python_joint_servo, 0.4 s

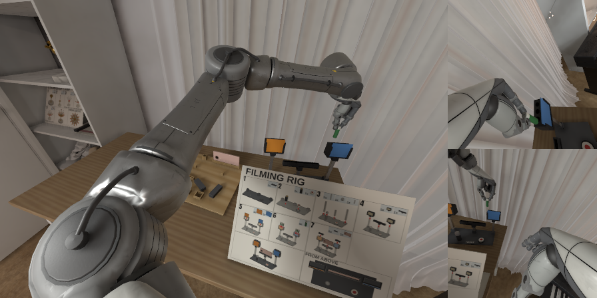R joints 69 57 -33 93 -101 83 -140, 649 -147 320, -10 28 -96, 98 21 -4, 104, tips 9 -10 133, 25 112 135, 7 113 135, -11 113 131. L joints 105 50 -97 74 94 -48 24, 847 196 303, 7 8 -99, -92 40 -3, 1, tips 17 -39 134, 18 -63 135, 7 -48 68, -11 -47 60. Torso joints 667. Base. Head 46 33. Camera 124 69 586, 58 61 -55, 72 -69 0
right.servo_j([1.212, 1.001, -0.581, 1.631, -1.756, 1.443, -2.452])
right.gripper.move(0.104)
right.move_thumb(0.009, -0.010, 0.133)
right.move_index(0.025, 0.112, 0.135)
right.move_middle(0.007, 0.113, 0.135)
right.move_ring(-0.011, 0.113, 0.131)
left.servo_j([1.832, 0.876, -1.697, 1.296, 1.637, -0.845, 0.423])
left.gripper.move(0.001)
left.move_thumb(0.017, -0.039, 0.134)
left.move_index(0.018, -0.063, 0.135)
left.move_middle(0.007, -0.048, 0.068)
left.move_ring(-0.011, -0.047, 0.060)
torso.move(0.667)
base.move(0.000, 0.000, 0.000)
head.move(0.809, 0.572)

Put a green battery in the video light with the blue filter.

right.servo_j([1.215, 1.000, -0.581, 1.634, -1.756, 1.445, -2.448])
left.servo_j([1.791, 0.666, -1.685, 1.002, 1.634, -0.853, 0.403])
left.gripper.move(0.000)
left.move_thumb(0.018, -0.052, 0.130)
left.move_index(0.019, -0.051, 0.131)
